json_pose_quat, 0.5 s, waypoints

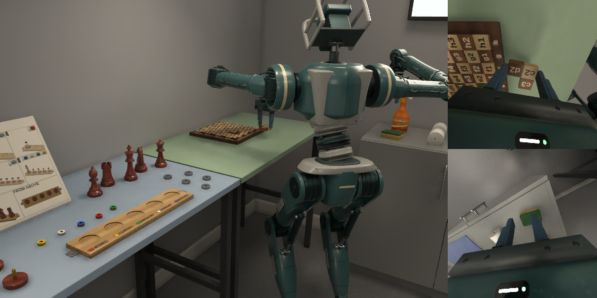R 260 -441 1012, 1 -1 -100, 87 50 0, 34. L 426 138 869, 0 -1 -100, -84 -55 1, 58. Base. Camera -1450 742 1373, 93 -19 -31, -20 -98 2
{"right": {"position": [0.260, -0.441, 1.012], "rotation": [0.005, 0.501, 0.865, -0.003], "gripper": 0.034}, "left": {"position": [0.426, 0.138, 0.869], "rotation": [0.005, 0.880, -0.475, 0.001], "gripper": 0.058}, "base": [0.000, 0.000, 0.000]}

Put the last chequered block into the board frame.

{"left": {"position": [0.436, 0.224, 0.870], "rotation": [0.004, 0.620, -0.785, -0.002], "gripper": 0.047}}
